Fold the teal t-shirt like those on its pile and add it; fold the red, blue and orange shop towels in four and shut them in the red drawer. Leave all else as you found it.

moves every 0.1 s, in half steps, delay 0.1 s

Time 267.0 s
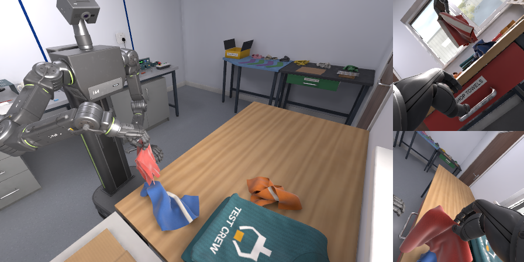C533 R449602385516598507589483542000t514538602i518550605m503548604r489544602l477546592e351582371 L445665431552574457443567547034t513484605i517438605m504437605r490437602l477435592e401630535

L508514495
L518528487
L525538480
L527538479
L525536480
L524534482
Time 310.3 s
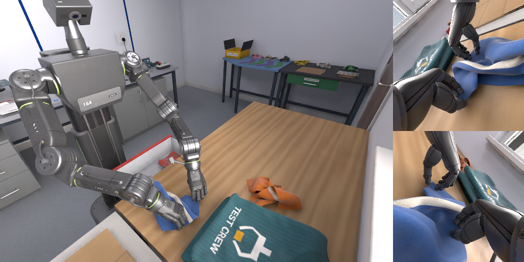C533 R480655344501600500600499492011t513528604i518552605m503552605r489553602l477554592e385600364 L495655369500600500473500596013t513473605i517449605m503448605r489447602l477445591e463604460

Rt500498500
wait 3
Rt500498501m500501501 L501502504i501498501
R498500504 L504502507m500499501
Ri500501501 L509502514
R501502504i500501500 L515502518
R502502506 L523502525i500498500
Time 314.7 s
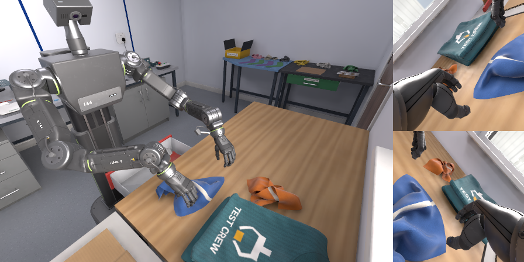C533 R488637354500600500592500461041t513512604i518566605m503566605r489567602l477569592e390596365 L526637400500600500445500583041t512487605i518434605m503434605r489433602l477431591e475601484

R489498493500504500500
hold
hold
hold
hold
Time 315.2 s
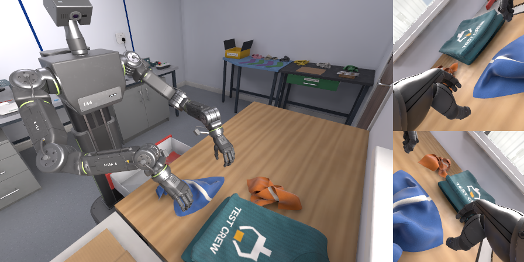C533 R485637352500600500591500458044t513511604i518568605m503568605r489568602l477570592e388597363 L526637401500600500442500582044t512489605i518432605m503432605r489432602l477430591e475601484

hold
R497498500 L497498500
R496498498 L494496499
hold
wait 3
L495504497500488500500
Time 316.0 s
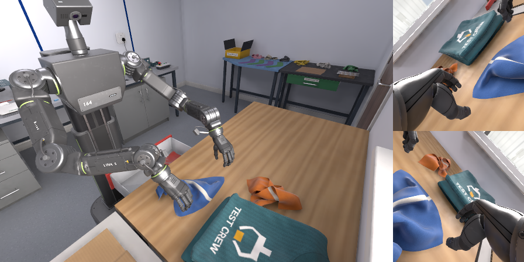C533 R485637351500600500591500458044t513511604i518568605m503568605r489568602l477570592e388597363 L525637401500600500442500582044t512489605i518432605m503432605r489432602l477430591e475601484

L492508494500476500500
L490510491500468500500
L490510491500466500500
L488510489500464500500
L488510489500464500500
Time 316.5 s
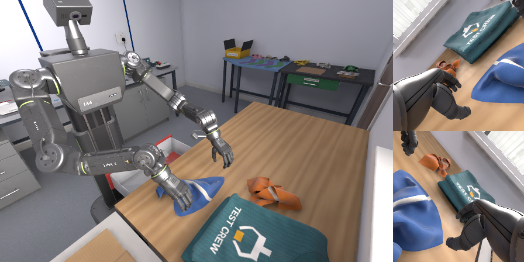C533 R485637351500600500591500458044t513511604i518568605m503568605r489568602l477570592e388597363 L524639399500600500427500568044t512489605i518432605m503432605r489432602l477430591e472604481

L488512489500464500500
L490512491500464500500
L488512489502464499500
L488510489500466497500
L487510490500466497500
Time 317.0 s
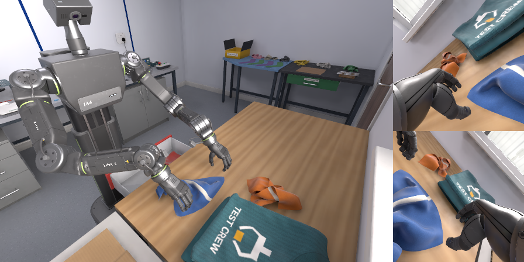C533 R485637351500600500591500458044t513511604i518568605m503568605r489568602l477570592e388597363 L522642397499600500412499548044t512489605i518432605m503432605r489432602l477430591e469606477

L487510490499466498500
L490510491500464500500
L490510491500464500500
L490510491500466500500
L490512491500468500500
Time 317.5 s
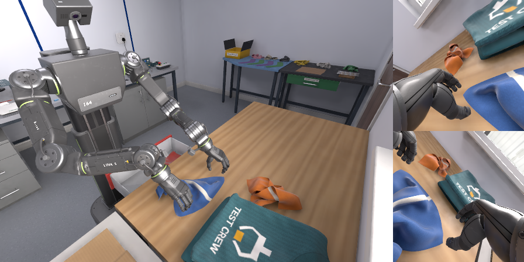C533 R485637351500600500591500458044t513511604i518568605m503568605r489568602l477570592e388597363 L520645394500600500403500524044t512489605i518432605m503432605r489432602l477430591e465607470

L490518491502476499500
L491524492
L492528496
L493528498500500500500
L496528501
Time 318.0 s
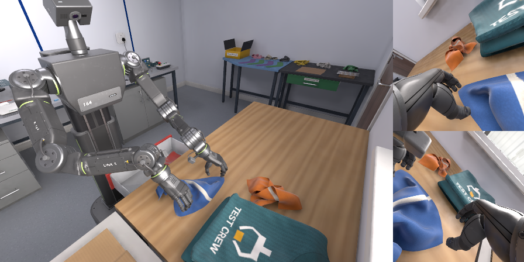C533 R485637351500600500591500458044t513511604i518568605m503568605r489568602l477570592e388597363 L518649392500600500401500511044t512489605i518432605m503432605r489432602l477430591e462607465

L498528501
L498524501
L498520501
hold
hold
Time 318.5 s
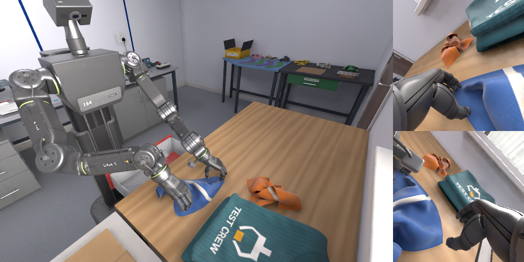C533 R485637351500600500591500458044t513511604i518568605m503568605r489568602l477570592e388597363 L518655392500600500401500512044t512489604i518432605m503432605r489432602l477430591e461608464

hold
hold
Lt501496500i500502500r500505500l500505500
Lt501489499i500505500m500502500r500506500l500506500
Lt501482497i500509499m500504499
Lt501482496i500509499m500506499r500503500l500503500
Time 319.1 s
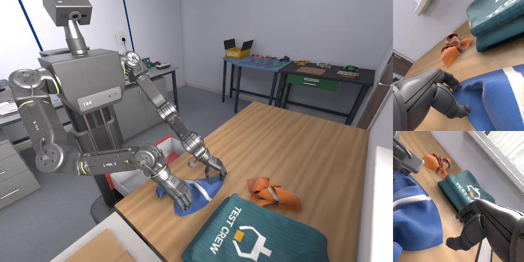C533 R485637351500600500591500458044t513511604i518568605m503568605r489568602l477570592e388597363 L518655392500600500401500512037t513483604i518435605m503433605r489437602l477435591e461608464

Lt501486497i500509499m500506500r500504500l500504500
Lt500496500i500505500r500505500l500505500
Lt500501501i500502500r500503500l499503500
Lt499507502i500498500r500499500l499500500
Lt499512503i500496501m500499501r500497500l500497500
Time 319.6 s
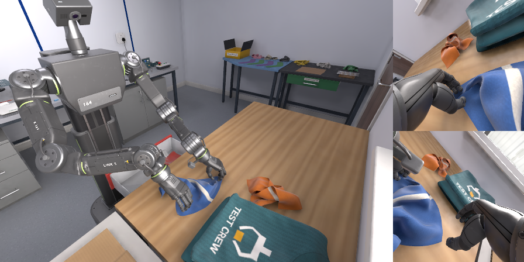C533 R485637351500600500591500458044t513511604i518568605m503568605r489568602l477570592e388597363 L518655392500600500401500512016t514470602i518443604m503440604r489442602l477440591e461608464

Lt499512502i500495501m500498501r500496500l500496500
Lt500510501i500495501
Lt500509501i500496501
Lt500507501i500496501m500498501
hold
